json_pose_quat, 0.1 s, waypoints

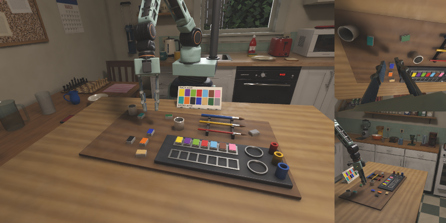R 599 -44 96, 29 12 -95, -38 93 0, 33. Base. Camera 1168 230 383, -84 -30 -45, -32 95 -4
{"arm": {"position": [0.599, -0.044, 0.096], "rotation": [0.157, -0.191, 0.968, 0.032], "gripper": 0.033}, "base": [0.000, 0.000, 0.000]}

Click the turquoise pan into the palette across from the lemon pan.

{"arm": {"position": [0.573, -0.084, 0.095], "rotation": [0.142, -0.054, 0.988, 0.008], "gripper": 0.028}, "base": [-0.001, 0.000, 0.000]}
